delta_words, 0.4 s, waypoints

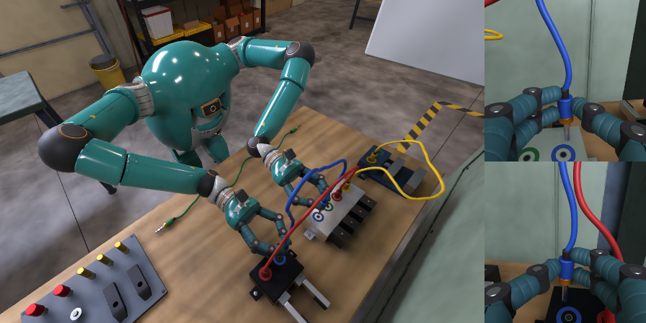R 55 471 176, 74 7 -67, -67 -8 -74, 8, tips 0 -12 144, 12 13 146, -12 13 146. L 161 468 277, 61 7 -79, -80 7 -60, 7, tips 0 13 145, 12 -11 146, -12 -12 147. Base. Camera 586, -5 75 66, 100 6 0

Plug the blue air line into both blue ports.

R right 0 close 8t500521489i500485493m500482492 L right 0 tipaway 0 close 7t500471483i500522489m500524488 B500500500
